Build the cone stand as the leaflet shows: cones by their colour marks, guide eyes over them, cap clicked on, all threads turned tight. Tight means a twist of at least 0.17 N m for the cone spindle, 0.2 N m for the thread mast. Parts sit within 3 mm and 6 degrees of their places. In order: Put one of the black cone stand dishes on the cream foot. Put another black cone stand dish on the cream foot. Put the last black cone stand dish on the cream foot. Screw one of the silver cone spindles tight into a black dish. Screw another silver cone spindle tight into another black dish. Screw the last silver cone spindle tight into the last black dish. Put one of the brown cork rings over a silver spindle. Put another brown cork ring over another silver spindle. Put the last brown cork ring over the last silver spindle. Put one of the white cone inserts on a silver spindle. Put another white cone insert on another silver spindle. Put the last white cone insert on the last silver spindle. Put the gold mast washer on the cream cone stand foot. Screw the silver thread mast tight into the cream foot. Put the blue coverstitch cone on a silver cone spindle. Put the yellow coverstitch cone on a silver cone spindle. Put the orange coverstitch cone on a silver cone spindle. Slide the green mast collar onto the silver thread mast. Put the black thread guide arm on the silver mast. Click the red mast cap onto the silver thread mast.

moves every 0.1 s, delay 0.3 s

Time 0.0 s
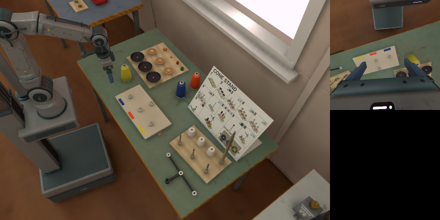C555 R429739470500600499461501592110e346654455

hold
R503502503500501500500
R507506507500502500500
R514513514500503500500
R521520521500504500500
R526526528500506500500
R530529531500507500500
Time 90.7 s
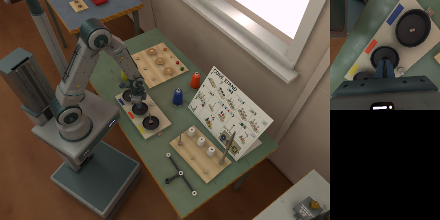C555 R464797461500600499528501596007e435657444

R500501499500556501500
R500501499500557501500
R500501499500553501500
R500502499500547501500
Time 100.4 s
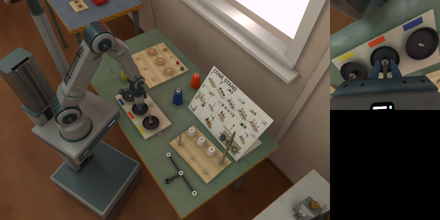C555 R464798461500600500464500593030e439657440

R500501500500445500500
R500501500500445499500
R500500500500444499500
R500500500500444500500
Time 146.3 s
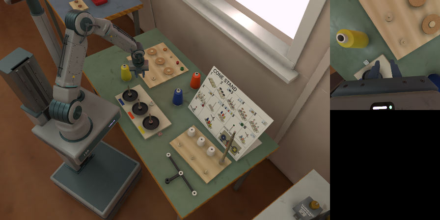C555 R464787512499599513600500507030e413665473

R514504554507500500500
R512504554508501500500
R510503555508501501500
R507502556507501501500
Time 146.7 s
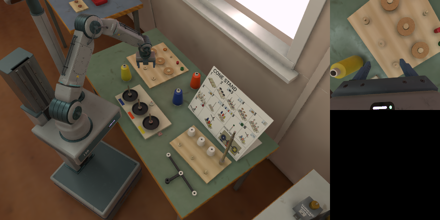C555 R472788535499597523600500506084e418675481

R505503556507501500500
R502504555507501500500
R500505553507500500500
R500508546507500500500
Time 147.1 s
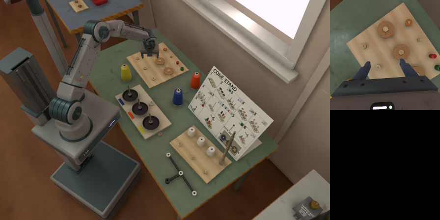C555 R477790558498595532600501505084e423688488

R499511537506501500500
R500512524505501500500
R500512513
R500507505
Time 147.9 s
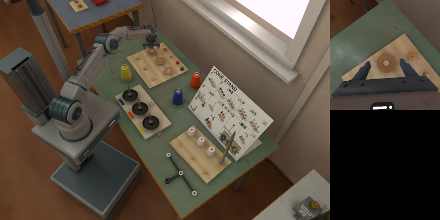C555 R477797587498590544600500504084e428712496

R502505499
R503510499
R503516500
R501519500
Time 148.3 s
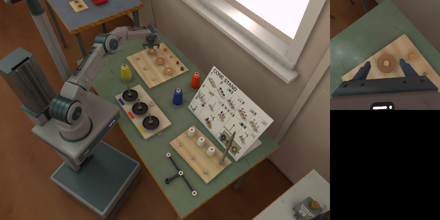C555 R477797586498590544600500504084e428712496

R501518500
R501513500
R500506499
hold
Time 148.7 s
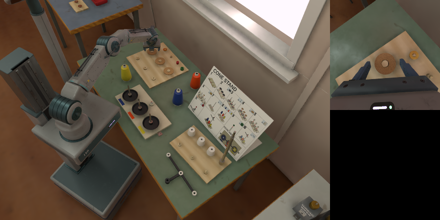C555 R478804586498590544600500505084e429717497

hold
R500500500
R500500500500501500476
hold
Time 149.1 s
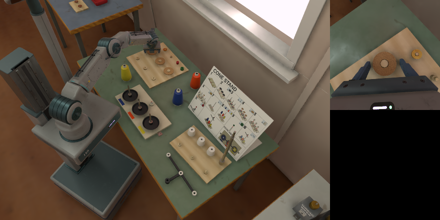C555 R478807586498590544600500505084e430718497

hold
hold
hold
R500500500500500500494
hold
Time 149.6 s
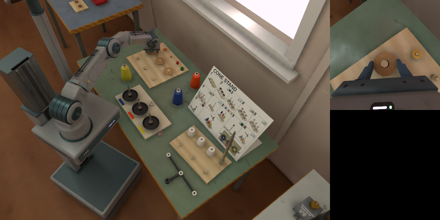C555 R478807586498590544600500504065e429718497

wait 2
R500492499
R500484498
R500478489e495474496
R500478478e493463493
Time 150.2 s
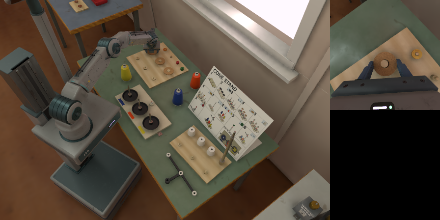C555 R478807586498590544600500504065e429718497

R500478464e495452486
R499481453500499500500e498447479
R498484446e501449475
R497486445e502454473
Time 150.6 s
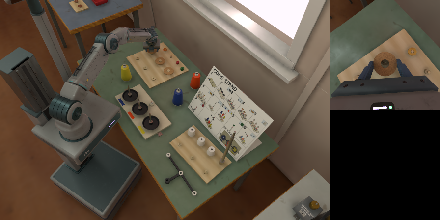C555 R478798580499590544600500503065e427702493

R494486445
R492486446
R490486446
R487487447
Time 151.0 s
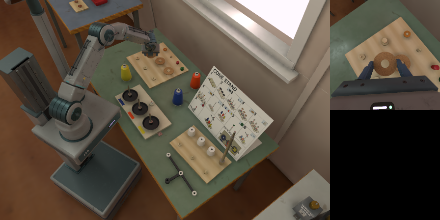C555 R477792561499589545600500504065e428686485

R485487447
R484486447500500500500
R482486449
R479486450e487473468
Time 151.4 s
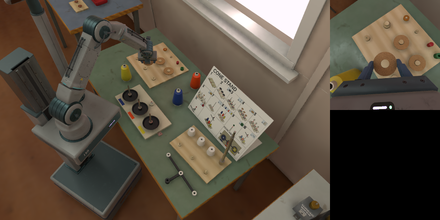C555 R473786538498590545600500504065e428670471

R477487451
R475487452
R473488452
R471489455
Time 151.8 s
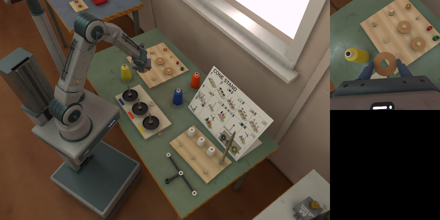C555 R466780516499589545600500504065e425657456

R473494460499500500500
R478500467
R486506479
R493509489
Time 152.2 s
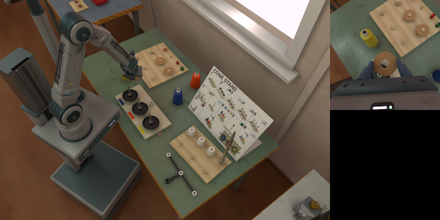C555 R454775496498589545600500504065e418648441

R497507495
R499503498
hold
hold
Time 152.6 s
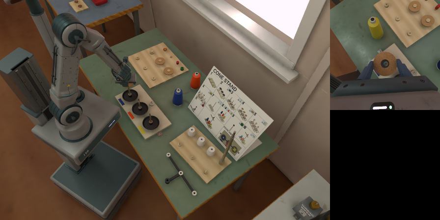C555 R447776486498590544600500504065e416645436

R501506499
R502514498
R502525499
R501533500e526519524
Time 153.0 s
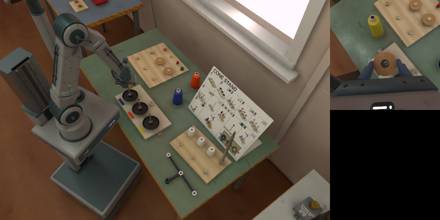C555 R447777486498590544600500504065e416646436

R501535499e525522529
R501532500e521522528
R500524500501500499500e516518522
R500517500
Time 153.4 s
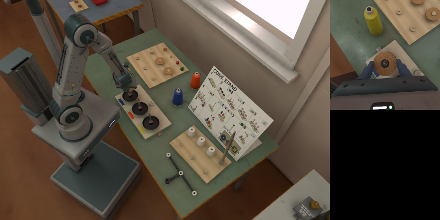C555 R448789485498590544600501504065e427653446

R500508499
hold
hold
hold
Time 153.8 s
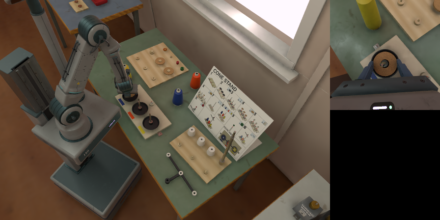C555 R448798485498590544600500504065e432659452

R500500500
R500501500
R499502500
R498504501
R499505500
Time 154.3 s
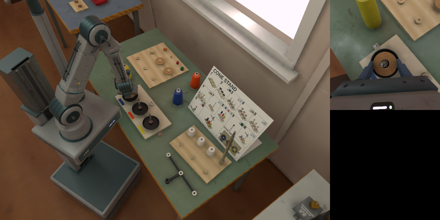C555 R448798485498590545600500504065e432659453

R500505500
R500504500
R500503500
hold
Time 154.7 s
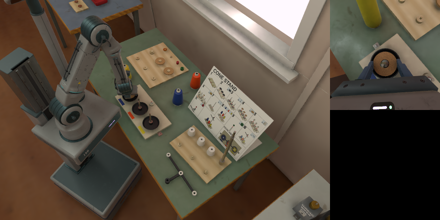C555 R447800485498590544600500504065e433661455

hold
hold
R500500500500500500511
hold
hold
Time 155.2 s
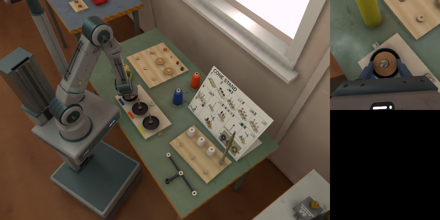C555 R447801485498590545600500504065e434662455

hold
R500496500
R500489500
R499478501
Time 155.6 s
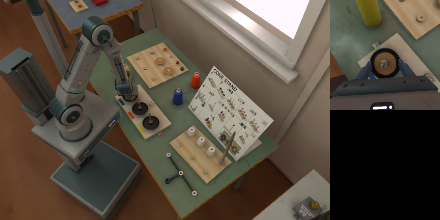C555 R447801485498590544600500504076e434662455

R500466502
R503459506
R509456514
R515463526499500501500e477486488
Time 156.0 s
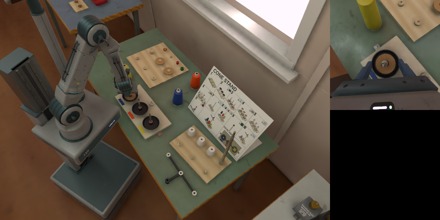C555 R447795486498589545600500504076e431658451

R521474536e487498507
R523487543
R526498545
R526505545500500500508
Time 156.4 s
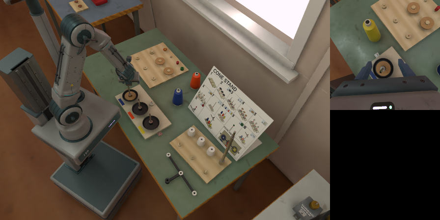C555 R452778493498590544600500504076e421648440

R526510545
R525511545
R526512544
R525512545e511529533
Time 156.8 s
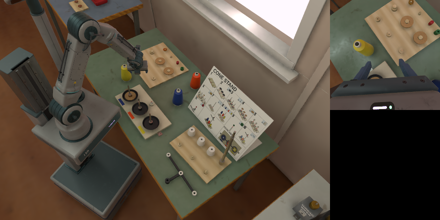C555 R463778512498590544600500504084e423653450

R526513544e510531533
R525513544501500500500e510533532
R526513544
R526515544
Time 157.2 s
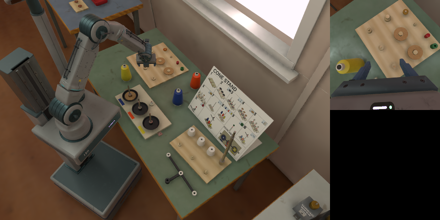C555 R474783531498590543600500504084e428665464

R525516543
R523517538
R519517532
R514516523
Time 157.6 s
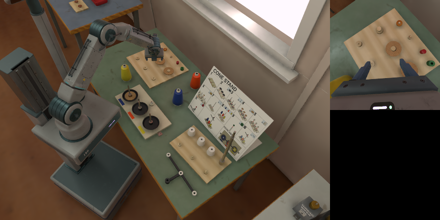C555 R486790552498590543600500505084e434684480

R508513513
R504509506
hold
hold
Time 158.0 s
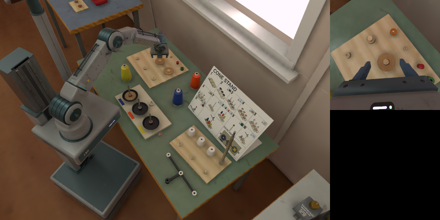C555 R492796562498590544600500505084e437696485

hold
hold
hold
R500505499
R499510498
